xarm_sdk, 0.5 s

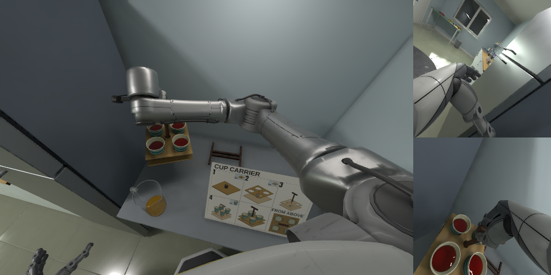R 644 18 401, 1 0 -100, 98 -22 1, 0, tips 17 43 133, 24 53 134, 6 55 135, -11 69 130. L 330 397 198, 96 -14 -25, -15 -99 -1, 104, tips 8 20 128, 25 -122 129, 6 -123 129, -11 -123 125. Base. Head -17 49. Camera 131 -21 825, 63 -20 -75, -29 -96 0
right.set_servo_cartesian([644.2, 17.8, 401.3, 179.7, 0.1, 77.5])
right.set_gripper_position(0)
right.move_thumb(17.5, 43.4, 132.8)
right.move_index(24.4, 53.5, 133.7)
right.move_middle(6.3, 55.0, 135.1)
right.move_ring(-10.9, 68.7, 129.9)
left.set_servo_cartesian([329.8, 397.3, 198.1, -178.6, -75.5, -9.9])
left.set_gripper_position(850)
left.move_thumb(7.7, 19.8, 127.6)
left.move_index(24.6, -122.5, 128.9)
left.move_middle(6.2, -122.9, 129.2)
left.move_ring(-11.4, -123.4, 125.3)
base.move(0.0, 0.0, 0.0)
head.move(-17.1, 48.7)

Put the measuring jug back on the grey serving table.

right.set_servo_cartesian([591.9, 49.7, 440.2, 179.8, 0.5, 94.3])
right.move_thumb(11.6, 75.7, 117.5)
right.move_index(18.3, 28.5, 118.9)
right.move_middle(7.0, 55.0, 134.8)
right.move_ring(-10.9, 62.7, 127.9)
left.set_servo_cartesian([329.4, 397.3, 198.1, -178.6, -75.5, -9.9])
left.move_thumb(7.7, 20.1, 127.2)
left.move_index(24.7, -122.5, 128.9)
left.move_middle(6.2, -123.8, 128.6)
left.move_ring(-11.3, -123.2, 125.7)
base.move(0.0, -0.1, 0.0)
